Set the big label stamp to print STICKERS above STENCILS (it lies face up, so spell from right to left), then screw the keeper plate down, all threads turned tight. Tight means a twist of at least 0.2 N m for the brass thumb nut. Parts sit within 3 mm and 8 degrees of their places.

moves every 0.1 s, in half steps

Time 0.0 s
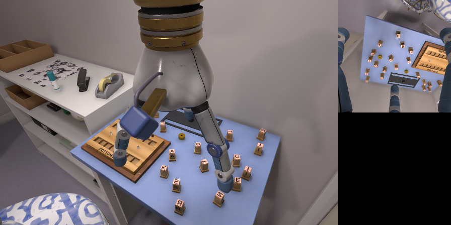C537 R498550297501600500433500574142t500418647i571541647m429541647e424479266

hold
B501498506
B505494520
B509490538
B512487551
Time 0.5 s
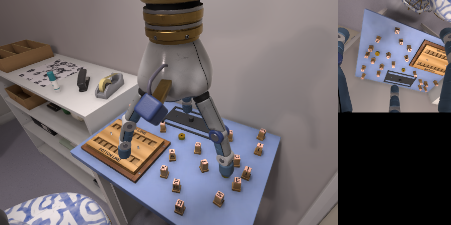C537 R499550303501600500428500569142t500418647i571541647m429541647e427479266

B513485555
B512486551
B509490539
B504495520
hold
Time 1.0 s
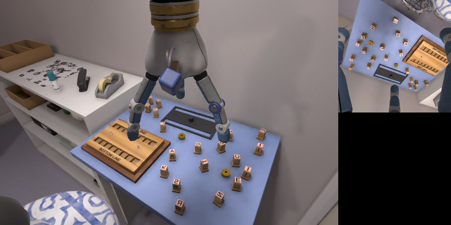C537 R500550314500600500419500558142t500418647i571541647m429541647e434479267

hold
hold
hold
hold
R498506501t500504500i497498500m503498500
R498512504500498500500t500509500i492495500m508495500
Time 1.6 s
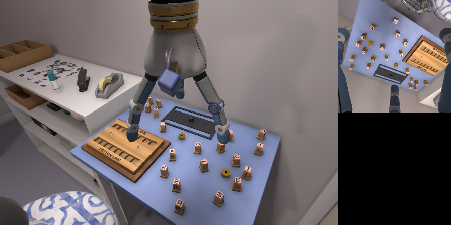C537 R500550314501600500419500558142t500418647i571541647m429541647e434479267

R498514507t500512500i490494500m510494500
R497518508500498500500t500510500i491495500m509495500
R496526511500496500500t500507500i491495500m509495500
R493534514500496500500t500505500i491495500m509495500
R493538517500496500500t500505500i491495500m509495500
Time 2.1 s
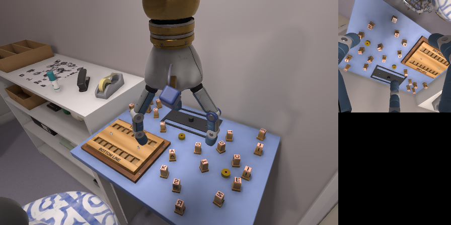C537 R499557316500600500417500556112t500434647i555532647m445532647e435479269

R493538517500494500500t500506500i491495500m509495500
R493538517500494500500t500507500i491495500m509495500
R492542518500494500500t500508500i491495500m509495500
R492542518502494499500t500508500i490494500m510494500
R493542517502494499500t500508500i490494500m510494500
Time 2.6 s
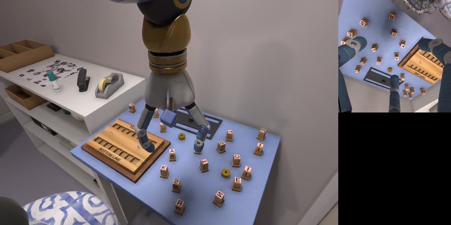C537 R497568321500600500414500551085t500445647i542524647m458524647e437479273

R493540517500494500500t500508500i490494500m510494500
R492542518500494500500t500508500i489494500m511494500
R492542518500494500500t500511500i489494500m511494500
R492542518500494500500t500512499i495497499m505497499
R493540517500494500500t500513499i496498499m504498499
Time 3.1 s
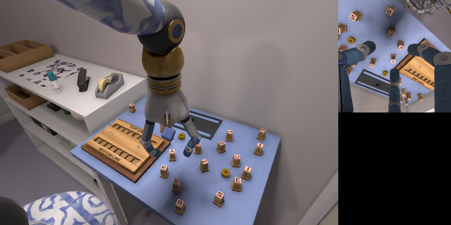C537 R495579326500600500412500547055t500458647i528516647m472516647e441479279

R493540517501494502500t500503499i497499499m503499499
R492542518503494500500t500502499i493496498m507496498
R492542518502494499500t500501500i499499500m501499500
R492542518500494500500t500503501
R494542518500494500500t500503501
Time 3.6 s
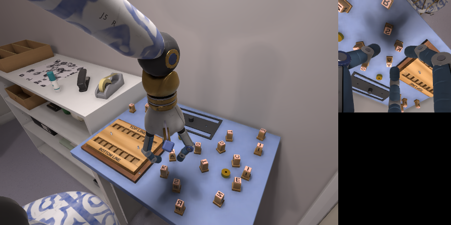C537 R493591331500600500409500541042t500466646i523513646m477513646e445481287

R494540518t500504501
R493540517502496499500t500502499i497499499m503499499
R493540517500494500500t500504498i494497498m506497498
R493540517500494500500t500501500i501501501m499501501
R493538517502494499500
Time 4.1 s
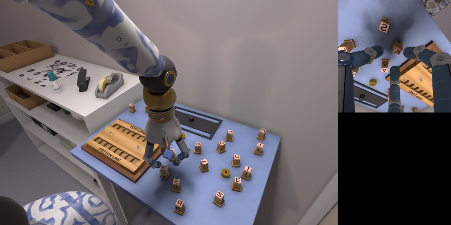C537 R491602336500600499407500537036t500471646i521512645m479512645e450484296

R493534514
R495528510500496500500i502501500m498501500
R497522508
R498514507500498500500
R497512505
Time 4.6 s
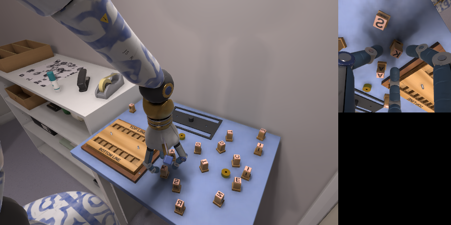C537 R490611339500600500406500533042t500471647i525515646m475515646e453486301

hold
hold
hold
R500508500500498500500t500506500i496497500m504497500
R499518498t500511500i491494500m509494500
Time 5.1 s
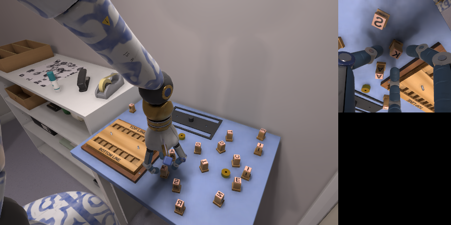C537 R489612339500600500405500533041t500472647i525514646m475514646e454487302

R499524498t500512500i490494500m510494500
R499524498t500511500i490494500m510494500
R500518500t500504498i496498498m504498498
R500512500t500505497i493496496m507496496
R500506500
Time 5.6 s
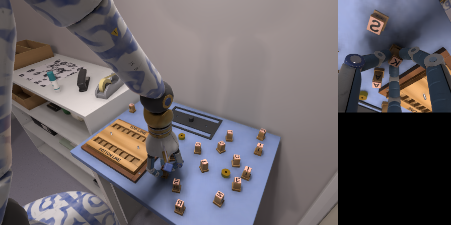C537 R489617339500600500405500532016t500485645i515508646m485508646e456489306

Rt500504499i493497498m507497498
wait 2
Ri493498497m507498497
hold
R500496500
R500488500
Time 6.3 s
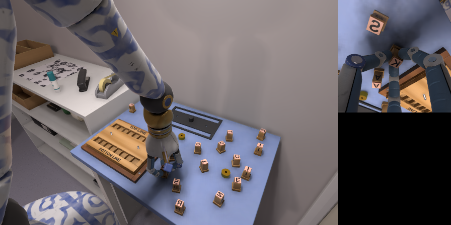C537 R489617339500600500405500532015t500487645i515507646m485507646e456489306

R500476503503506500500
R495466507503516500500
R486452517500538500500
R480444528497562500500
R472458538498582501500
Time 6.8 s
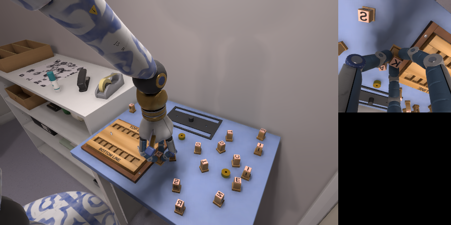C537 R485605344500600500423500564015t500487645i515507646m485507646e450485301

R469482543500594500500
R468496546500598500500
R467498544500600500500e472508529
R467500544500600500500i492499497m508499497
R466500546500600500500t500502499
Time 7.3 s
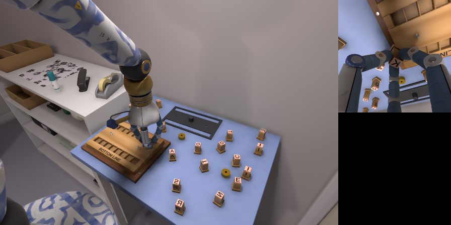C537 R476604356500600500506500600014t500487645i515507646m485507646e442486307

R467500544500600500500
R469500543502600499500
R467500544502600499500
R467500544502600499500
R467500544500600500500
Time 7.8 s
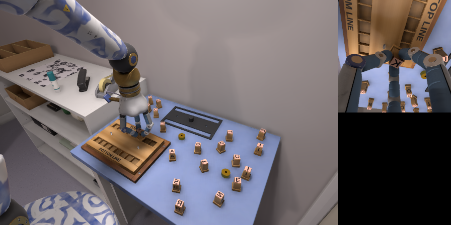C537 R467604369500600500584500554015t500487645i515508646m485508646e434490315

R467498544501600502500e457520530
R467500544503600500500
R466502543502598499500
R469502543502594499500
R472502538502586499500
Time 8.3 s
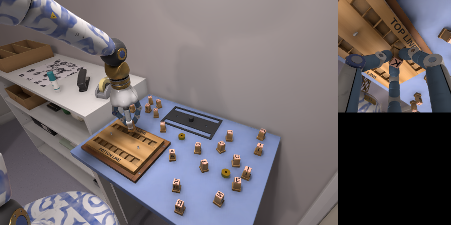C537 R458605381500600500594500466015t500487645i515508646m485508646e422496323

R480502526500564500500
R489502518500540500500
R495500510501518502500
hold
hold
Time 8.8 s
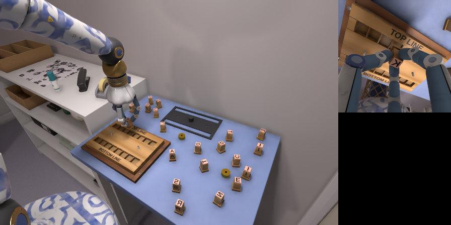C537 R456605384500600500582501443015t500487645i515508646m485508646e418500326

Rt500501500
R499504498
R500516494502500499500
R501526492502498499500
R500526494
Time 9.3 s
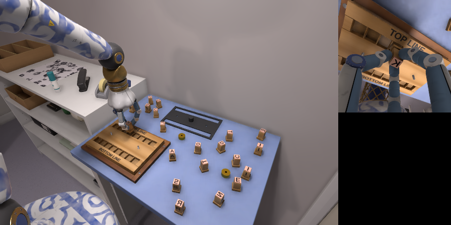C537 R456609383500600501583501444015t500487646i515508646m485508646e418500326

R500520497
R500518500
R500516500
R500510500
hold
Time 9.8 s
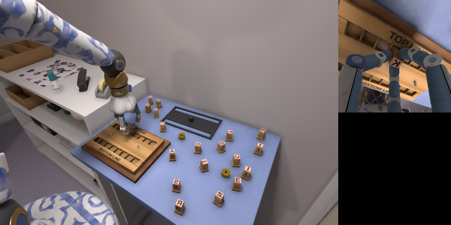C537 R456613383500600501583500444015t500487646i515508646m485508646e419502328

Rm508499497
hold
Ri494499498m506499498
R500498500t500501500i498500499m502500499
Rt500499500i501500500m499500500
Rt500498500i501501500m499501500
Rt500497500i501501500m499501500
Rt500497500i502501500m498501500
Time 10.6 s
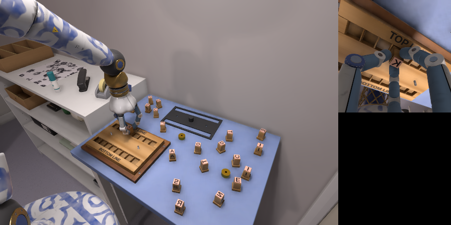C537 R456613383500600501583500444019t500485646i517509647m484509647e419502328

R500498500t500493500i505503500m495503500
R500496500t500488501i509506500m491506500
R500490500i507505500m493505500
R500478500
R503470497t500497500
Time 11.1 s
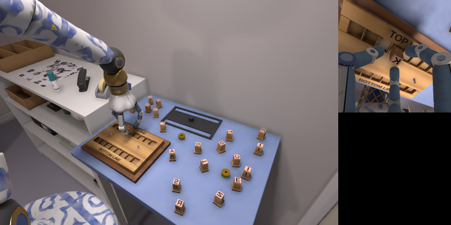C537 R456611383500600501583500444039t500473647i524514647m476514646e419501327

R516472488499504498500
R534480478499510498500
R561488460500516500500
R585496442500520500500
R597500434500524500500e538492498
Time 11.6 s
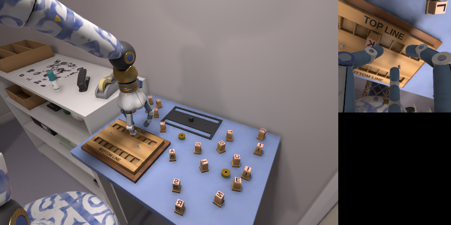C537 R468606375501600501576500435042t500471647i525514647m475514647e424497324

R603500432500526500500e541496501
R601500430498526501500
R603500429498526501500
R604500431499526498500
R604500431499526498500
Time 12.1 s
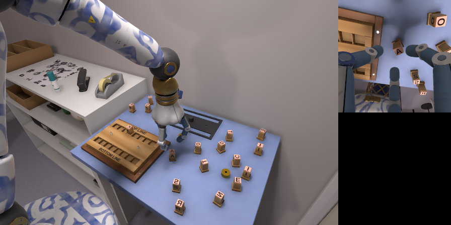C537 R496606356500600501558501418042t500471647i525514647m475514647e438496324

R603500432499526498500
R603500432499526498500
R604504431500526500500
R604510431500526500500e571530512
R597518434499524498500
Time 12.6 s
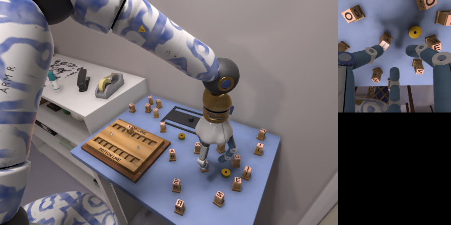C537 R525607337499600501536501407042t500471647i525514647m475514647e457502326

R586522441499522498500
R567518455500518497500
R542512472500510497500
R518506487
R505502496500502500500
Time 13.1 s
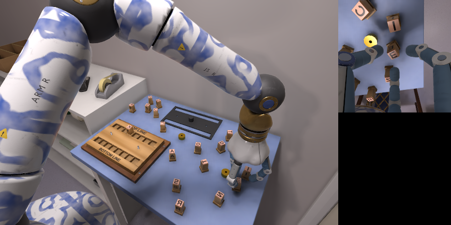C537 R540611326500600500523500403042t500471647i525514647m475514647e469509327

hold
hold
hold
hold
R497508500500498500500t500506500i495497500m505497500
R496518498500496500500t500511500i490495500m510495500
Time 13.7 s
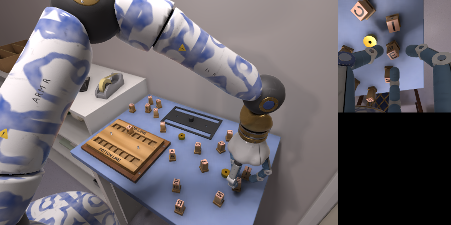C537 R540612326500600500523500403040t500472647i524514647m476514647e470509327

R497524500t500512500i490494500m510494500
R499526498t500506500i495497500m505497500
R500520500t500504498i494497497m505497497
R500512500t500506497i493496496m507496496
R500506500
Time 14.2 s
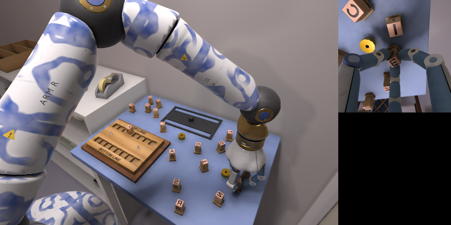C537 R540617326500600500525500403016t500483646i513508645m486510645e471511328

Ri496498499m505495498
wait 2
Rm504494498
hold
R500496500
R500488500
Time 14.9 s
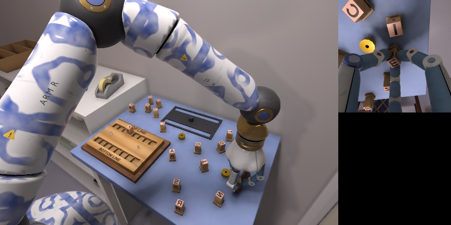C537 R540617326500600500525500403015t500483646i511507645m486509646e471511328

R494476502500494500500t500504499i499499499m503494498
R484464509500486500500t500503499m502495498
R460442527500466500500i500499500
R436428545500442500500
R415440558500424500500
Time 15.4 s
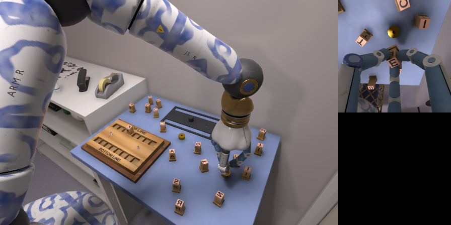C537 R529603333501600500555500416016t500483646i512507645m485509646e461501323

R405464564498414501500t500504498i498499499m504495498e430456474
R400484568498410501500t500505498i497499498e438466477
R399494569498410501500i497498498
R397498568500408503500m505494498
R399500567500410503500m505494497
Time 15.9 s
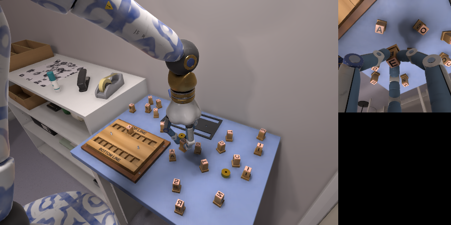C537 R502600352501600500599499487015t500483646i511506644m485508646e445492316

R400502568500410503500
R400500568501410502500
R400500568500410500500
R400500568500410500500
R400500568500410503500
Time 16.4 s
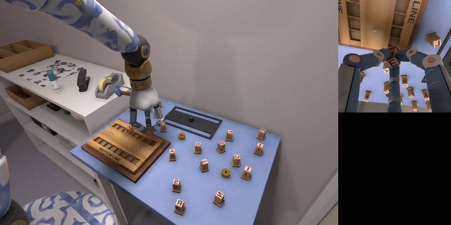C537 R474600371501600500574499567015t500483646i511506644m485508646e438490315

R402500567500410503500i499499500
R405500564501414502500e475512519
R409500560501422502500
R432500546500440500500
R457502530500460500500
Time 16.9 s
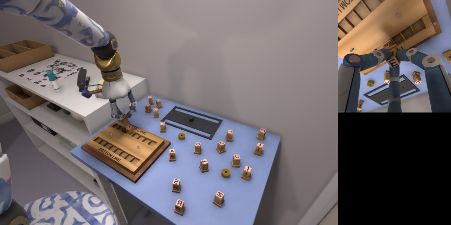C537 R452600386501600500514500599015t500483646i512506645m485508646e432493320

R479516513500480503500
R495528504
R500530500
R502526499
R502514499
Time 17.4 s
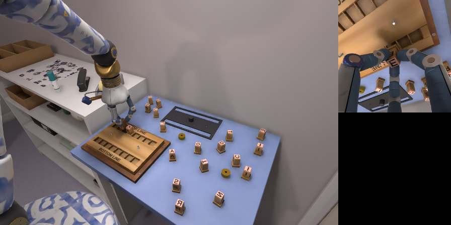C537 R450607387500600500509500600015t500483646i512506645m485508646e432496324

hold
hold
R503506500500498500500
R506514500500496500500
R503516500
R500514500
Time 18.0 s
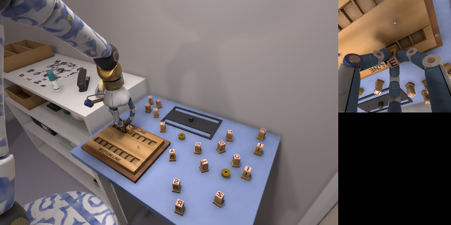C537 R451609387500600500507500600015t500483646i512506645m485508646e433497325

R500516500
R500518500
hold
R500502500
hold
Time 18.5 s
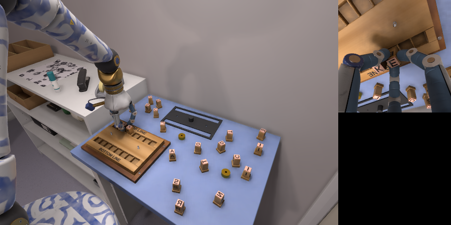C537 R451613387500600500507500600015t500483646i512506645m485508646e433498327

hold
Rt500504499m503496498
R500498500t500501500i499500500m501499500
Rt500499500i501500500m499500500
Rt500499500i501501500m499500500
Rt500498500i502501500m498501500
Rt500498500i503502500
R500496500t500494500i506504501m495503500
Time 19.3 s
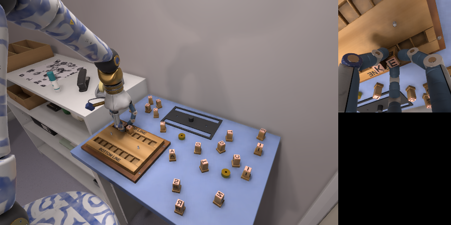C537 R451612387500600500507500600020t500480647i513507645m483510647e433498327

R500490500t500491500i510506501m492505500
R501480502500502500500i509506501m493504500
R505472503500508500500i507504501
R517474517500526500500
R532482533500548500500
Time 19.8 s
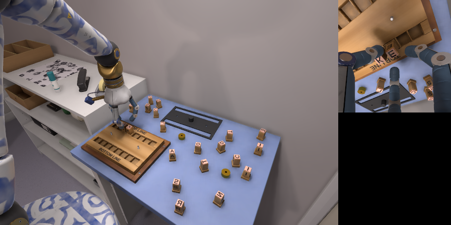C537 R451608388500600500512500599040t500471647i524514646m476514647e433497325

R550492552500574500500
R564498564500594500500
R568504568502600499500
R569510570502602499500
R566518567502598499500
